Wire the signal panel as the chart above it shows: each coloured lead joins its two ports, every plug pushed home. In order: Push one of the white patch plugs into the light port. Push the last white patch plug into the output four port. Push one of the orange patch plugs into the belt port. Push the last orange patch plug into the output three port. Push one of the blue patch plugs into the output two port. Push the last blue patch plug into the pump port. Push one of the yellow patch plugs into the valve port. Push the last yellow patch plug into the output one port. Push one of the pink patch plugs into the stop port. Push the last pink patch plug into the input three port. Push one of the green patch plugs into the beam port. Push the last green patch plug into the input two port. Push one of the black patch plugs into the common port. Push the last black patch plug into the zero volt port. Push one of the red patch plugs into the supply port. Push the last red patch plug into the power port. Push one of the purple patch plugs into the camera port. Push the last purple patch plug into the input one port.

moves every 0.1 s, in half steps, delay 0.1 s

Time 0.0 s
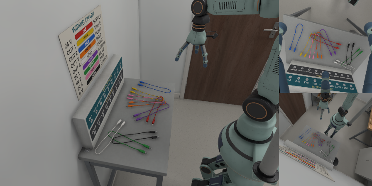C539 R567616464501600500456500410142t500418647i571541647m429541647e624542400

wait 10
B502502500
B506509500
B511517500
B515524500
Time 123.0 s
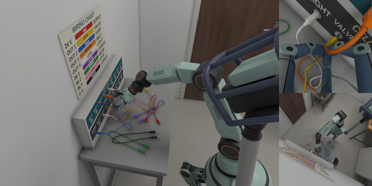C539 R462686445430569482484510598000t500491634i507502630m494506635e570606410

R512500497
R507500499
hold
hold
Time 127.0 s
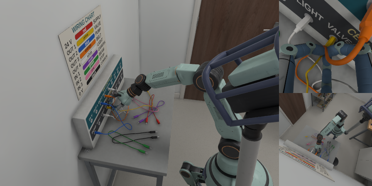C539 R457687446426567492495507600001t500491634i507503630m494507635e569607409

Rt500504496i499500499m506493493
Rt500496499i505504501m496499496
Rt500490500i509506502m490502497
Rt500490500m489503498
hold
Rt500498499
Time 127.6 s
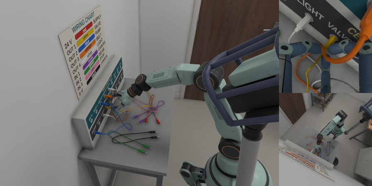C539 R458687446426567492495507600019t500482633i515508632m485509632e569606408

Ri501501500
hold
R503500499
R507498499
R522492500500502500500m501500500
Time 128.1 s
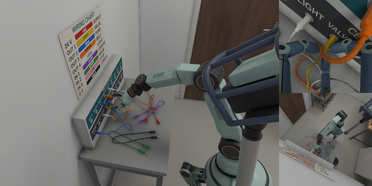C539 R458687446426567492495507600022t500481632i516509632m483510632e570606408

R542486504499504497500
R573478519500514491500
R597474537501524483500
R607478555504530478500
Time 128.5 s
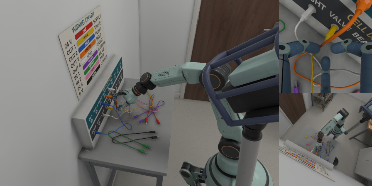C539 R470684449429570497503507600022t500481632i516509632m484510632e580600403

R601486572503534475500
R591494587504536473500
R584500593504534473500
R578504601504536473500
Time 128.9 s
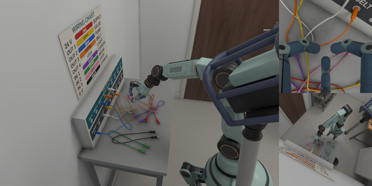C539 R492681465444581515528501596022t500481632i516509632m484510632e586598400

R574508606504538473500
R568516609506542469500
R559524605506544469500
R542530589505540471500
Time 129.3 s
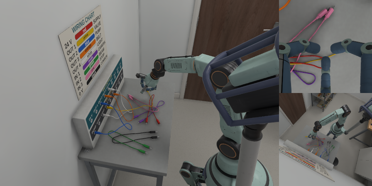C539 R508684488468590530553491584022t500481632i516509632m484510632e581601408

R525532565505532476500
R512520535504520486500
R504506511503508495500
hold
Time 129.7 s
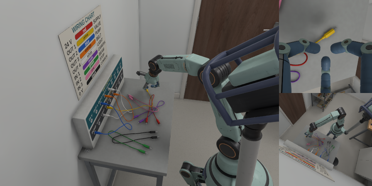C539 R514689500486592536567481572022t500481632i516509632m484510632e575605413

hold
R495528511
R490554522
R491560524
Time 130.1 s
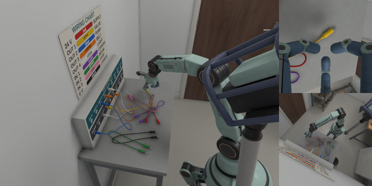C539 R513693501487592537567481572022t500481632i516509632m484510632e573607416

R492552521
R495538515
R497528512
R497524505
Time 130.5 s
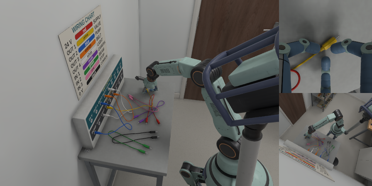C539 R511703506487592537567481572022t500481632i516509632m484510632e570611421

R500522500t500505500i496498500m504497500
R501516498i497498501
R501516498
Rt500504500m504497500
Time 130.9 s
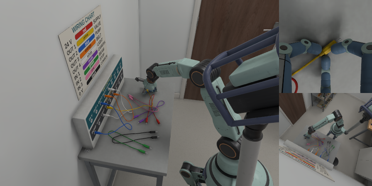C539 R511705506486592538567480572016t500485632i516510631m487508632e569611421

R501516498
Rt500504500m504498500
Rt500500499i501500502m501500500
R500514500t500502498i497498499m503498497
R499510502t500504497i494496498m506496495
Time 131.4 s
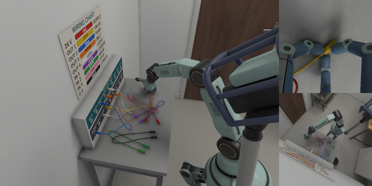C539 R511705506486592538567480572013t500488632i517510631m490506632e569611421

R501502503t500505496i492495497m507495494
R500496504t500505497
R498482504i495497499
R498466504i500500502m507495495
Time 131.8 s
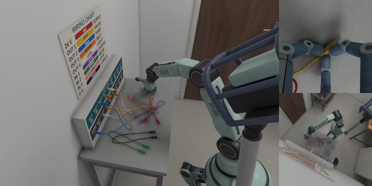C539 R511704507487592537567481572008t500488632i512507628m491506632e569611421

R499454502t500504498i502502503m505495496
R504450500
R522462495i499499500m505495496
R540476490t500504498i498498499
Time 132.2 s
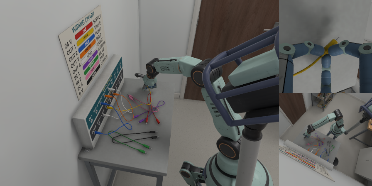C539 R512695507487592537567481572009t500489632i513508630m491507632e572609419

R556482484
R567478476
R567468470
R561456465t500505498i498499500m506495495
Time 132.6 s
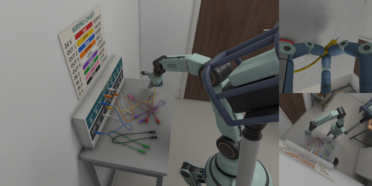C539 R525690503487592537567481572007t500489632i512507629m491507633e581602410

R547442460t500505497i497499499m507494494
R531434457t500506496i496498498m508493493
R512434457t500506496m509493493
R496440461
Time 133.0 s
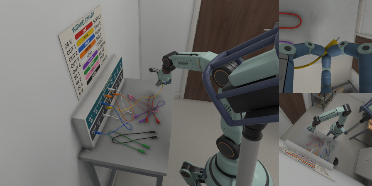C539 R534677494486592537567481572006t500490632i510506628m491507633e589597399

R493464477
Rt500507496
R499500502t500506497i499499501m508493493
Rt500505497i500500502m507494494
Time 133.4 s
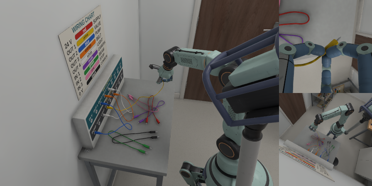C539 R533671490487592537567481572005t500490632i509505627m492507634e590596397

hold
hold
R500500500m506494495
hold
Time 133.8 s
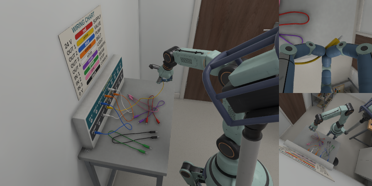C539 R533671490487592537567481572003t500491632i508505628m493507633e590596397

hold
R492470483500492500500
R483442461502482501500
R469438430503472504500
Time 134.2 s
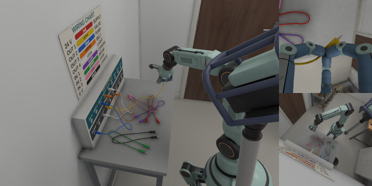C539 R532666487485592536563480575003t500491632i508505628m493507633e592596394

R457452409503466504500
R449466396503464504500t500505497i499499500m507494494
R447478393501466503500t500506497m508493494
R442488393501468503500t500506496i498499499m508493493
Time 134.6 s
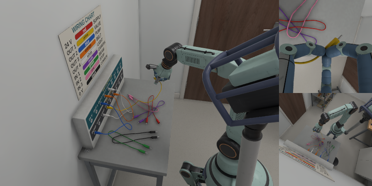C539 R522657467475590534544479587002t500491632i508505628m493507633e602594385

R437496395501470503500t500507495i497499499m509492492
R433500398501472503500
R431504399499470502500
R427510401498470504500
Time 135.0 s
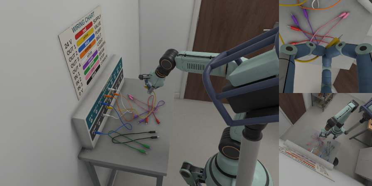C539 R508655444467589530524478594002t500491632i507504628m493507633e607594388

R421514405500470504500
R416518411501470503500
R408520419501470503500
R400524431500470504500
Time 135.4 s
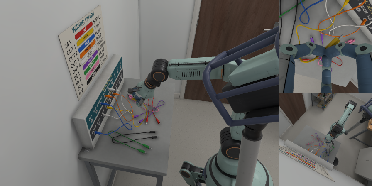C539 R491658424460589523503476597002t500491632i507504628m493507633e599595393

R395524446500472504500
R391524464500474504500
R394524481501478503500
R418518496501486503500
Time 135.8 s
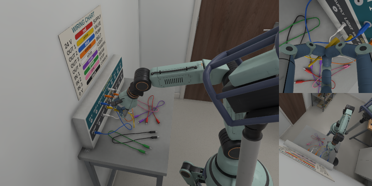C539 R468663414454588515484476596002t500491632i507504628m493507633e580599395

R445510505
R473504505
Rt500505497i500500501m507493494
hold
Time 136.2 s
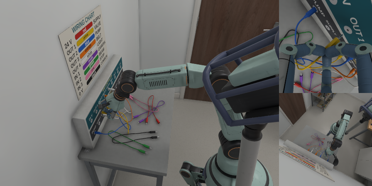C539 R458665414453587513480475595002t500491632i507504628m493507633e573602396

hold
R494500499
R487498498499502497500
R485496499499504497500
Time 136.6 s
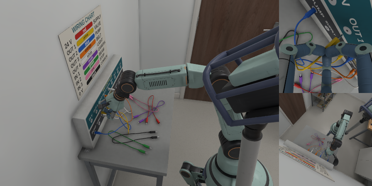C539 R457665414453587513480475595002t500491633i508504629m493507634e572603396

R484496501499504497500
R490502502
R496506505
R497506505
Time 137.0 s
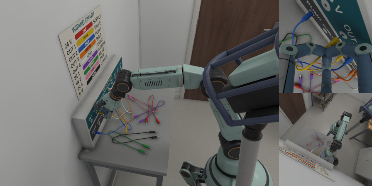C539 R454665414455588514482476595002t500491633i508504629m493507634e569604396

R497506505
R494502504
R493498501
R492498498
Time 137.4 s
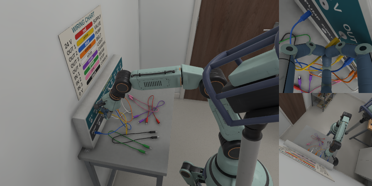C539 R453666415455588514482476595002t500491633i508504628m493507634e568605396

R493500501t500506496i499500500m508493493
Rt500507496i498499500m509492493
R496500500t500507495i497499499m510492492
hold
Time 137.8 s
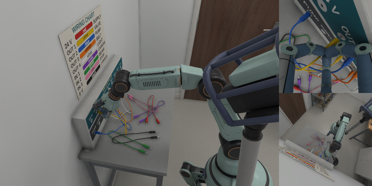C539 R453665415455588514482476595001t500491633i507504629m493507634e567605396

Rt500508495
R495500502501500503500
R492500503504500511500
R488500503506500520500
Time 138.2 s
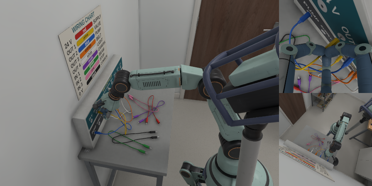C539 R452665415454587514483475595001t500492633i507504629m493507634e568604396

R483498503510500531500
R477498507510502536500
R472500507509500528500
R475500506506500520500
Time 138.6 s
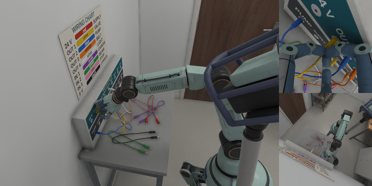C539 R450665416437575520489466594002t500491633i507504629m492507634e575601395

R475502506503500512500
R479502503
R493502501t500508496i499500500m511493493
R505502498t500506497i502501501m508494495
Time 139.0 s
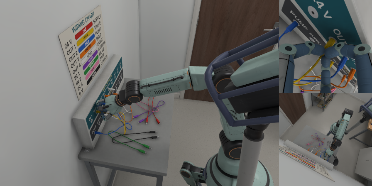C539 R450665416432570521491464593002t500490633i506504628m491506634e577600395

R507502499
Rt500506496i500499500m508493494
hold
Rt500505498i501501501m506494496
Rt500504498m505494496
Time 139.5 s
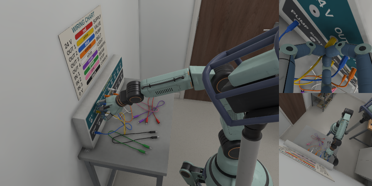C539 R451665415431570521491464593002t500492633i508504630m493507634e578600395

Rt500501498i503502501m502496496
Rt500494499i506503502m495499498
Rt500490499i507504502m491502498
Rt500490500i506504502m490503500
Rt500495500m493503500
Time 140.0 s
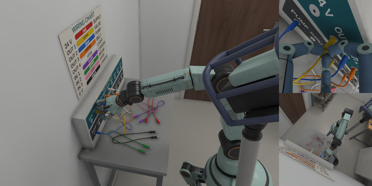C539 R451665415431570521491464593015t500484632i514508632m488508632e578600395

Rm497501500
hold
hold
R503500499
R507500499t500494500i505503500m495503500
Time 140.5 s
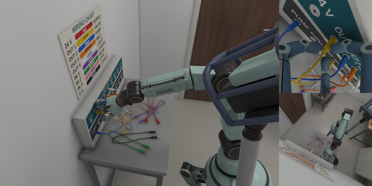C539 R451665415431570521491464593022t500481632i516510633m483509632e578600395

R523494498t500488501i511506500m490506500
R544488501499504497500
R573486523494514493500t500494500
R593496551491522487500
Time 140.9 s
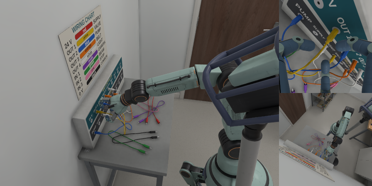C539 R461663417434571523495465594044t500470633i526515633m474515632e586597395

R588510581490526484500
R573524603490528484500
R557536613490526484500
R548542618490526484500
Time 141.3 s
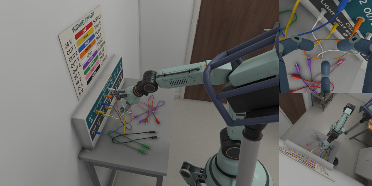C539 R478668438447580528510473596046t500469633i527516633m473515632e591596394

R539546618490526484500
R534552620490526484500
R529556622491528482500
R521558619492528483500
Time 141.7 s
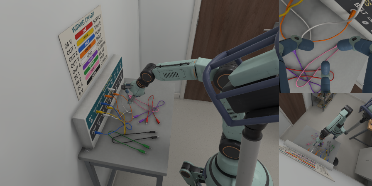C539 R486678464462588530526479594046t500469633i527516633m473515632e581600401

R513558599492528485500
R507554574493524488500
R503534541497516492500
R500512513
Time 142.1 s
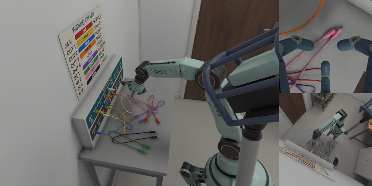C539 R488689480475592530539481590046t500469633i527516633m473515632e570607410

hold
hold
R487506505487496500500t500498503i506503507m494504507
R476512509474492503500t500493509i507504510m494504510
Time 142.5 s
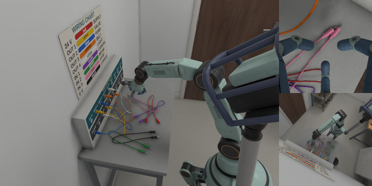C539 R487689480475593527539484591049t500469634i529516635m472516634e569608412

R473516511470490503500t500491510i508504509m493504509
R473516510469490505500t500493507i504503505m495503505
R472516507469490505500i502501502
R474516508471490504500t500497502
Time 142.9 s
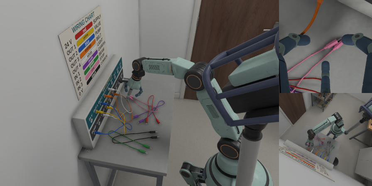C539 R481693481472596503532507594066t500460644i536521644m464521644e562616422

R484520506482494505500t500500499m500500501
R495524502t500499500
R501522498
R500520500
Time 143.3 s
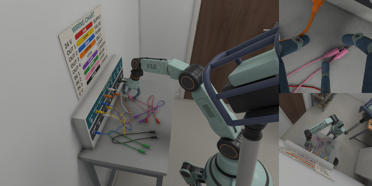C539 R479697482470595495530515594068t500458644i537521644m464521644e559620426

R500516500
R500510500
R501504503
R502502505
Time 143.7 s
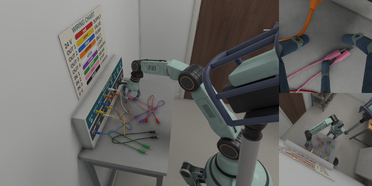C539 R479700482470595495530515594067t500458645i537521644m464520644e559621426

R505502509
R506502512m499501500
R507500514
R506500516m498502500
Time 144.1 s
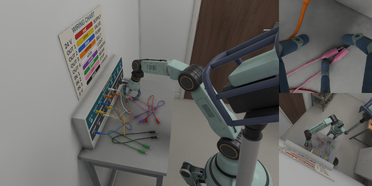C539 R480700484470595495530515594067t500458645i537521644m465520644e559621428

R507500514
R505500513m498502500
R504500511
R505498509
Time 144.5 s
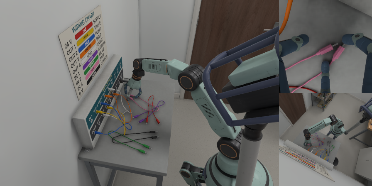C539 R481700487470595495530515594068t500458645i537521644m463521644e559622429

R503488504
R501478498501500498500t500503496i494497493m506497493
R502482492510504498500t500509493i489494489m512493489
R506492487519506498500t500512489i490494490m511493490
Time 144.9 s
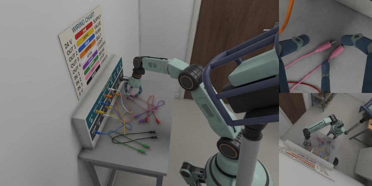C539 R482697487470596498531512594056t500462641i530517638m469518638e560621427

R510494485521506497500t500510492i491495495m510494495
R510496485523508498500i492495498m508495498
R510498485524508496500t500503499i495497500m505497500
R511498485524508496500t500503499i495497500m505497500
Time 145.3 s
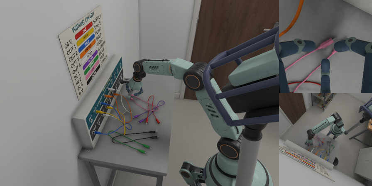C539 R484696484473595516536495593033t500472633i520512633m480512633e564613419

R510498487524508496500t500506500i496498500m504498500
R509498486521506497500t500506500
R504498491
R502500496503502499500t500500499m501499499
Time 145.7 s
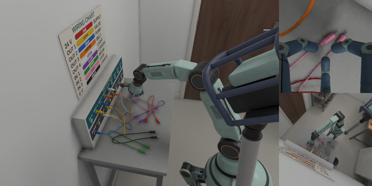C539 R486695482475592530539481590024t500479633i517510633m483510633e567609413

R502502501t500501498i496498498m504498498
Rt500502500i499500500m501500500
R499504502t500502500i497498499m502499499
R494522508500502500500t500501501i502501501m498501501
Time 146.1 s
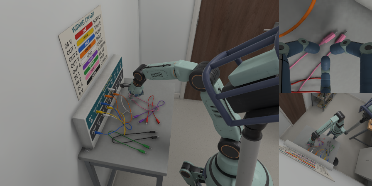C539 R486696482476592530540481590020t500480632i515509632m485509632e566610413

R489540515500504500500
R489538515
R493530510
R496524505
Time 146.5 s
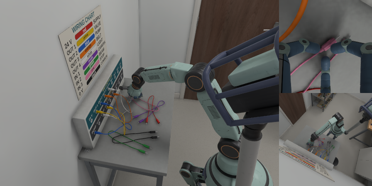C539 R484703485477592530541481589022t500481633i516510633m484509632e563613416

R497522501t500505500i496497500m504498500
R500516500i496498501
R501516498t500505500i497498501m504497500
Rt500504500m504497500
